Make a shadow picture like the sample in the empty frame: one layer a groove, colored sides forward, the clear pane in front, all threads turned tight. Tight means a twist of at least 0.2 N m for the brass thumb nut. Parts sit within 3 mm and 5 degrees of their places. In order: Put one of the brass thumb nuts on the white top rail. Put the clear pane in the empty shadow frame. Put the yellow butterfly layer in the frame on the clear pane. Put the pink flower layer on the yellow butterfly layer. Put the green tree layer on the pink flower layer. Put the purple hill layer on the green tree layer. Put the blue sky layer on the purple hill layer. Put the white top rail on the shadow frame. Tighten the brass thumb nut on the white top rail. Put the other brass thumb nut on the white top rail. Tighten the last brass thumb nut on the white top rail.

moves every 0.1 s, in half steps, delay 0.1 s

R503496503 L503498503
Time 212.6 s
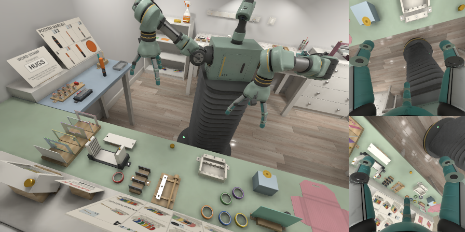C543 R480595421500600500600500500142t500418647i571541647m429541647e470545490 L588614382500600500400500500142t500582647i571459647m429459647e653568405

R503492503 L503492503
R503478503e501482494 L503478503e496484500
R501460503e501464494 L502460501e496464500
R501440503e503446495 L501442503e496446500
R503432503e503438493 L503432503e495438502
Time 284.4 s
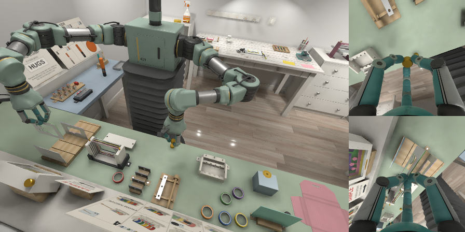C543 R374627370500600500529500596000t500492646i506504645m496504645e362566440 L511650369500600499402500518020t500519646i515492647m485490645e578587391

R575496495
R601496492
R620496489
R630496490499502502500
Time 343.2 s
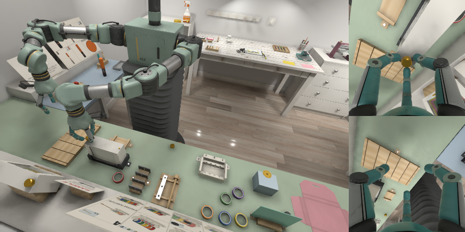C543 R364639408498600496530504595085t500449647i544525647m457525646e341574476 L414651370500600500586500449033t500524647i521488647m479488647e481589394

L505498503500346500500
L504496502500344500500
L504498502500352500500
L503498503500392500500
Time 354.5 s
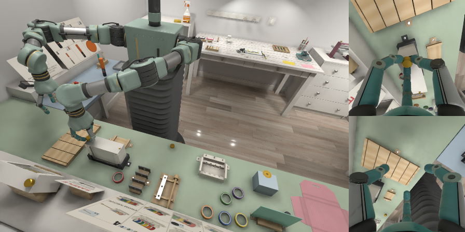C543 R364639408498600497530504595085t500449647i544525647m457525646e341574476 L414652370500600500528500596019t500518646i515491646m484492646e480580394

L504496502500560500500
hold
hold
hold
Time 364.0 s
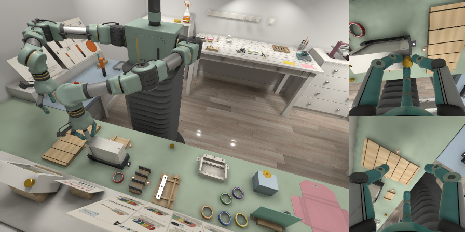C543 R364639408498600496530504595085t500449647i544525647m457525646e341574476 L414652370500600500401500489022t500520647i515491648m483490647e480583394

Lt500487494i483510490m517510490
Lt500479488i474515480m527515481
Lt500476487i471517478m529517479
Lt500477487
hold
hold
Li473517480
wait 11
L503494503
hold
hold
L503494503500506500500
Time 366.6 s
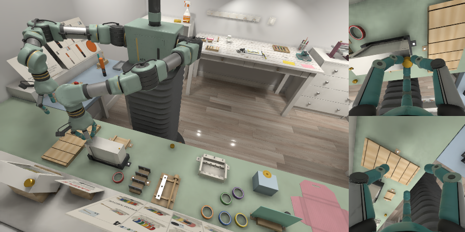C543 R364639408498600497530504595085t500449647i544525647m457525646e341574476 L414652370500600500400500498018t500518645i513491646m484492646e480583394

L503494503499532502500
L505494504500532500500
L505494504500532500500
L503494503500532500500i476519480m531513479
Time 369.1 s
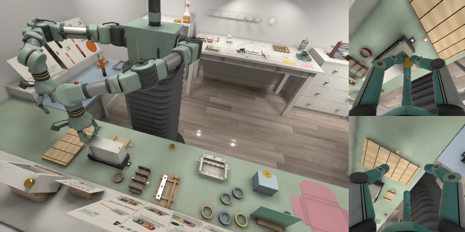C543 R364639408498600497530504595085t500449647i544525647m457525646e341574476 L414652370501600500409500540018t500518645i513492646m484492646e479582394

L505496504499514502500t499478488
L505496504500500500500t499478488
Lt499478488i479523481m534510478
Lt499478488
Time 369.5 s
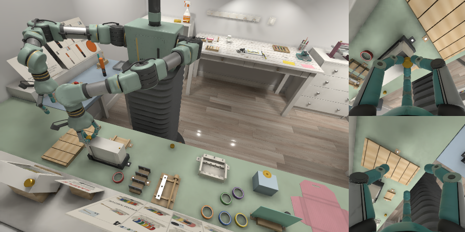C543 R364639408498600497530504595085t500449647i544525647m457525646e341574476 L414652370501600500410500544018t500518645i512492646m484492646e479582394

Lt499478488m534510477
Lt499478488
Lt499479489i478521481m532513478
Lt499490495i489510493m515507492
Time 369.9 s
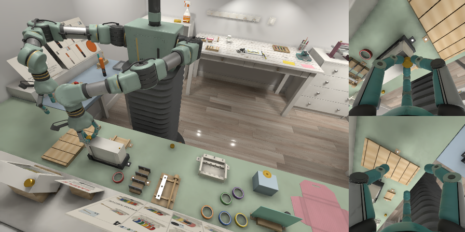C543 R364639408498600497530504595085t500449647i544525647m457525646e341574476 L414652370501600500409501542018t500518645i513492646m486488646e479582394

Lt500501500i500500501m498502501
Lt500501500i502499500m497501500
Lt500502500i503499500m496500500
L503498503t500503499i504499499m496500499
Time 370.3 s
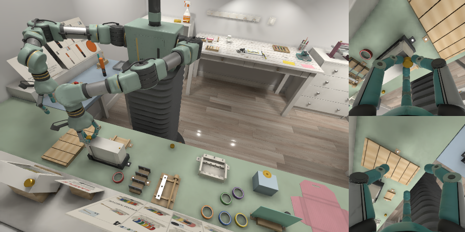C543 R364639408498600497530504595085t500449647i544525647m457525646e341574476 L414652370501600500409501542022t500520646i514490647m483489647e479581394

Lt500509500i511495500m491497500
Li512495499m492496500
Lt500506501i509496500
Li504498500
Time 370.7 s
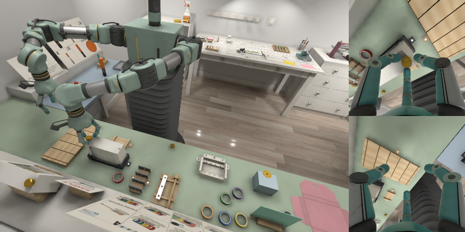C543 R364639408498600496530504595085t500449647i544525647m457525646e341574476 L414652370501600500410501543040t500528646i524486646m475486646e479582395

hold
L505482503499496502500t500501500
L506462501499488502500
L528444493499476502500
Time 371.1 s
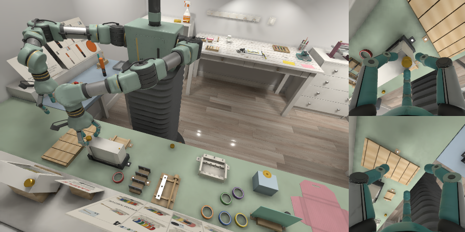C543 R364639408498600497530504595085t500449647i544525647m457525646e341574476 L414651370501600500409500542044t500530646i526485646m474485646e480580394

L558442480499464502500
L595454467499456502500
L620472454500454500500
L634488448500452500500
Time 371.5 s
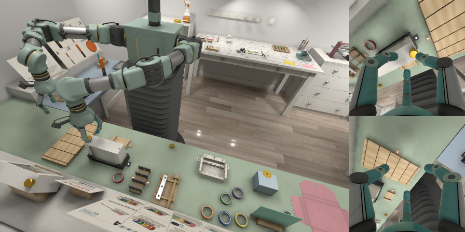C543 R364639408499600496530504595085t500449647i544525647m457525646e341574476 L423643366500600499403500524044t500530646i526485646m474485646e493574387

L640496446502452501500
L640498446502452501500
L639498447500452500500
L639498447501452498500
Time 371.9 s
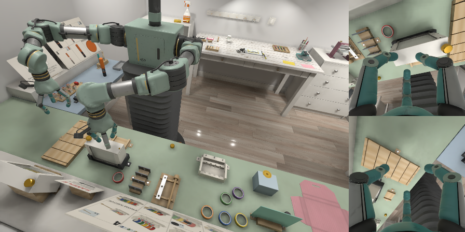C543 R364639408498600497530504595085t500449647i544525647m457525646e341574476 L444642357499600500400499497044t500530646i526485646m474485646e514573380

L640498446501450498500
L640498446501450498500
L641498444500452500500e607514497
L640500446500452500500e601514501
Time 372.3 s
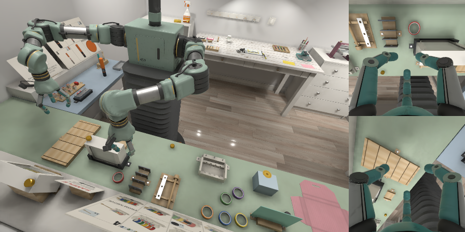C543 R364639408498600496530504595085t500449647i544525647m457525646e341574476 L467643348500600500405500470044t500530646i526485646m474485646e533573378

L640500446500452500500
L640500446500452500500
L640500446500452500500
L640500446500452500500
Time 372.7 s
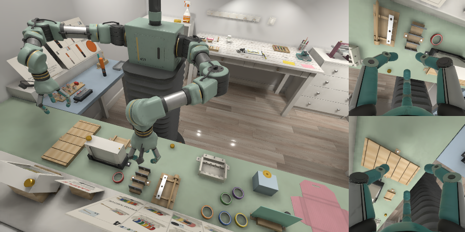C543 R364639408498600497530504595085t500449647i544525647m457525646e341573476 L489643339499600500416499446044t500530646i526485646m474485646e549574380

L640498446500452500500
L640498446500450500500
L638498445500450500500
L638498445501450498500
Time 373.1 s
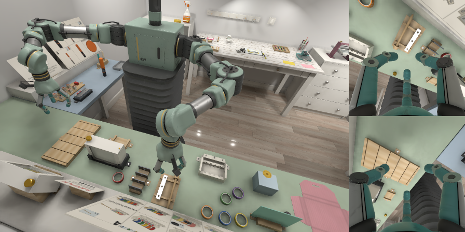C543 R365639408498600497530504595085t500449647i544525647m457525646e341573476 L511643330499600500434499425044t500530646i526485646m474485646e560575383

L637498447501452498500
L639498447501452498500
L637498447498452499500
L634498448498454499500
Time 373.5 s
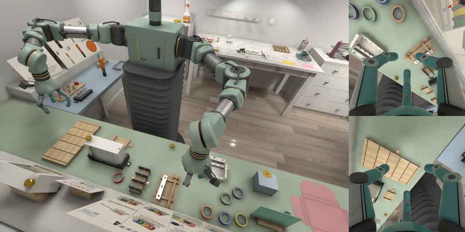C543 R365639408498600497530504595085t500449647i544525647m457525646e341573476 L533643321499600501456500410044t500530646i526485646m474485646e565576384

L624498452498456499500
L612498457500460500500
L590498467498468499500
L566498476498476499500
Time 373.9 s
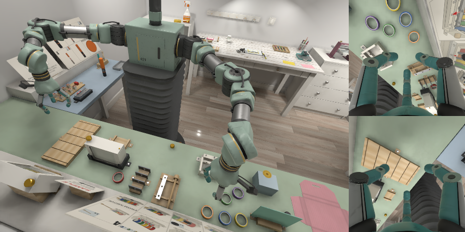C543 R365639408498600496530504595085t500449647i544525647m457525646e341573476 L553643313499600501480500402044t500530646i526485646m474485646e561579383

L543496487498484499500e396534476
L523496498e408530480
Le441520488
hold
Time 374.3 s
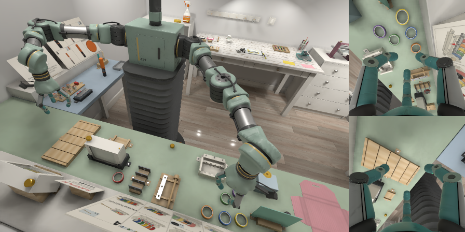C543 R365639408498600497530504595085t500449647i544525647m457525646e341574476 L560644309499600500488500401044t500530646i526485646m474485646e548583379

L502496510
hold
hold
hold
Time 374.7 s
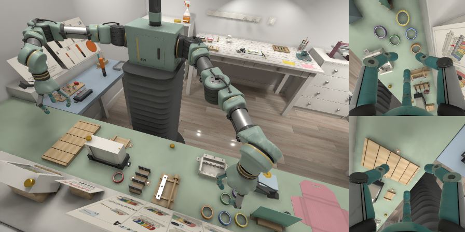C543 R365639408498600496530504595085t500449647i544525647m457525646e341574476 L560643309499600500489500401044t500530646i526485646m474485646e547583379

hold
hold
L497496512501494498500e541490508
L492496523501490498500e587478522
L487498534500486500500e606472527
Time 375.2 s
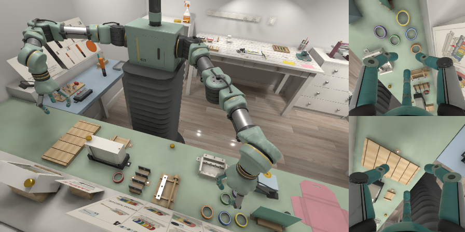C543 R364639408498600497530504595085t500449647i544525647m457525646e341574476 L560643310500600500491500400044t500530646i526485646m474485646e553581380

L484498539500484500500e588478530
L479498541500480500500e563488525
L467496553500470500500
L455496569500458500500
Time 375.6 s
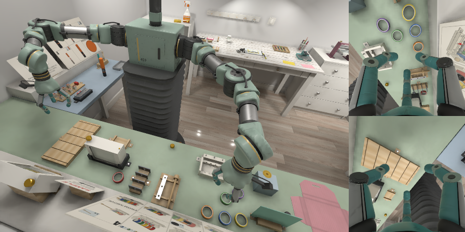C543 R365638408498600497530504595085t500449647i544525647m457525646e341573476 L557643316501600500502500400044t500530646i526485646m474485646e568578385

L446498588499446502500
L436496605499434502500
L428494619499426502500
L422494627500420500500
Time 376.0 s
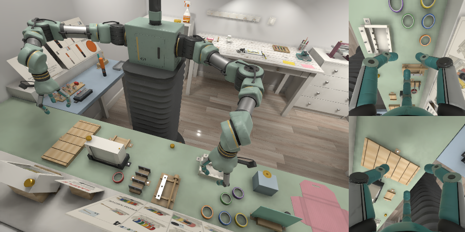C543 R365639408498600497530504595085t500449647i544525647m457525646e341573476 L547643330500600499534499406044t500530646i526485646m474485646e581577393

L420496630502418501500
L417496631502418501500
L417498631502418501500
L418496630502418501500
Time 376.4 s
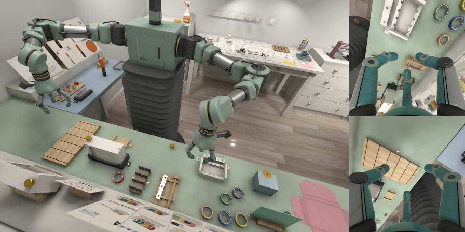C543 R365639408498600497530504595085t500449647i544525647m457525646e341573476 L534643351501600499572499430044t500530646i526485646m474485646e588579397

L420498630502418501500
L421498629501418503500e485518489
L422510627500418500500e473524481
L427530620502418501500e464538477
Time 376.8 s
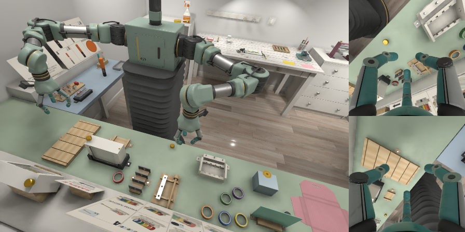C543 R365639408498600497530504595085t500449647i544525647m457525646e341573476 L521643371501600499595499469044t500530646i526485646m474485646e587582396

L436560605502418501500e464556477
L453594577501418503500
L470620550499426502500
L487630527500450500500
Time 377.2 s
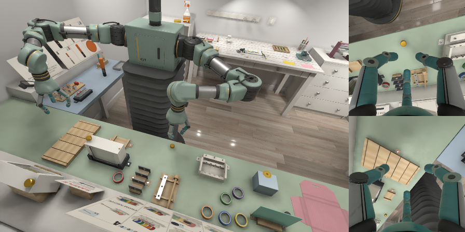C543 R364639408498600497530504595085t500449647i544525647m457525646e341574476 L512656385501600500599499513044t500530646i526485646m474485646e581593393

L496624514
L502600505
L503572503499498502500
L501540503
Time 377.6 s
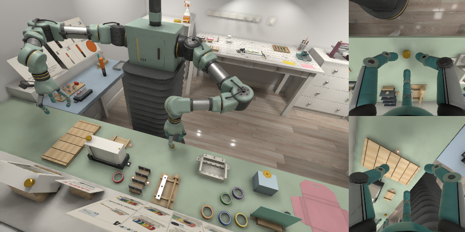C543 R365639408498600497530504595085t500449647i544525647m457525646e341574476 L511674386501600500597499524044t500530646i526485646m474485646e580604395

L501520503
hold
hold
hold
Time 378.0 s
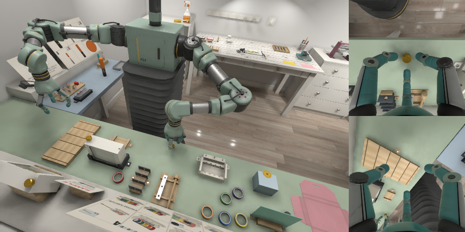C543 R365639408498600497530504595085t500449647i544525647m457525646e341574476 L511677386500600500597500524044t500530646i526485646m474485646e580605395

L502498501
hold
L500498500
L498500499
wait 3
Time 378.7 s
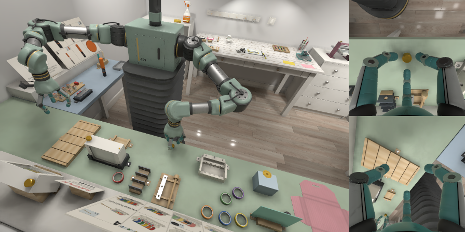C543 R365639408498600497530504595085t500449647i544525647m457525646e341574476 L511677386500600500597500524044t500530646i526485646m474485646e579605395

L501508503t500498500i499501500m502501500
L502520505t500496500i497502500m504502500
L502526505
L502526505t500496500i497502500m504502500
L501516503t500496500i497502500m504502500
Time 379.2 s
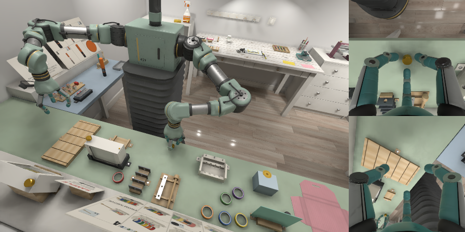C543 R365639408498600497530504595085t500449647i544525647m457525646e341574476 L511680386500600500597500524038t500527646i524486646m477487646e579608396

Lt500496500i497502500m504502500
Lt500496500i497502500m504502500
Lt500496500i497502500m504502500
Lt500496500i497502500m504502500
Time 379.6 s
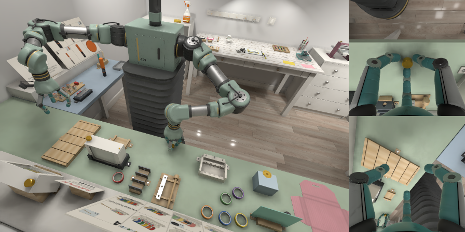C543 R365639408498600497530504595085t500449647i544525647m457525646e341574476 L511682386500600500597500524029t500522646i521488646m481489646e579608396

Lt500496500i496502500m504502500
Lt500501500m499500500
L502494501i496502500m499500500
L502476501
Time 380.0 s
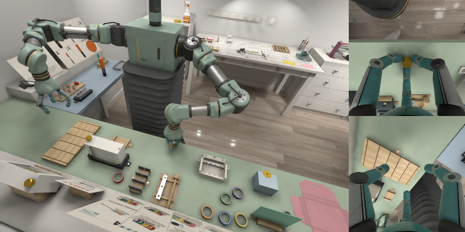C543 R365639408498600497530504595085t500449647i544525647m457525646e341574476 L511682386500600500597500524024t500520647i517490646m483489647e579608396

L502450501i496502500
L501414503i496502500
L501384503502498501500i496502500e505434485
L499364502502494501500i496502500
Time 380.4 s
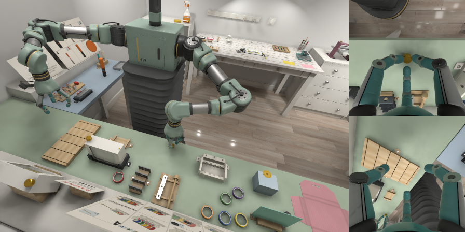C543 R365639408498600497530504595085t500449647i544525647m457525646e341574476 L511673386500600499597500524022t500521646i513492646m482490647e580602395

L495356497500488500500i496502500
L477360492500484500500i496502500
L454370481501482498500i496503500
L420400468501482498500i496503500
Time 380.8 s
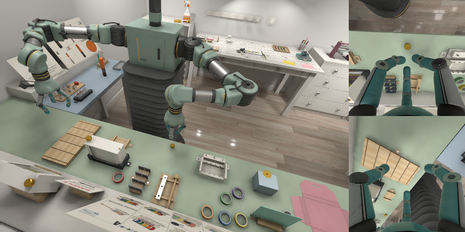C543 R365639408498600497530504595085t500449647i544525647m457525646e341574476 L509651385500600499595500530019t500521646i509494647m482490647e578591391

L393432455501482498500i496503500
L374464448500482500500t500498500i498501499m503502499
L367482445500482500500t500493498i492504495m510506496
L365492444499482502500t500496500i498501500m505503500
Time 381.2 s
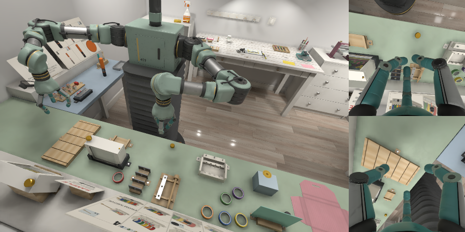C543 R364639407498600497530504595085t500449647i544525647m457525646e341574476 L492641378501600500592499540014t500520646i505497646m483490646e559587382

L366496442499482502500t500496500
L366498442499482502500t500498501m501501501
L368498443497482501500t500497501m503502501
L371500445497480501500t500496500m504502500
